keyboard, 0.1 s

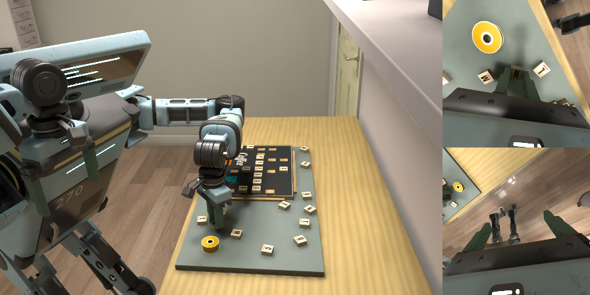R -306 370 618, 0 100 0, -47 0 -88, 110. L -63 660 896, -1 100 -1, -52 1 85, 26. Base. Camera 1505, -3 44 90, 100 7 0

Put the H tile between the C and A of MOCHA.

L> d1 r6 w3 q3 x26
